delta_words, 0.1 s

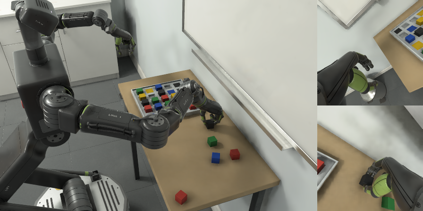R 195 877 1018, 0 100 0, 98 1 21, 25, tips 15 26 124, 24 66 125, 7 66 125, -10 40 63, -21 39 57. L -197 757 1457, 0 100 0, -95 0 -31, 37, tips 15 -21 124, 23 -73 125, 6 -73 125, -10 -41 66, -21 -39 59. Base. Camera 1669, -2 61 79, 100 3 0

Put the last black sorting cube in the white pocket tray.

R left 8 up 23 away 10 tipaway 0 close 15t502521494i499491497m500490496r500500498l500500498 L right 0 close 1t500500500i500500500m500500500r500500500l500500500 B500500500
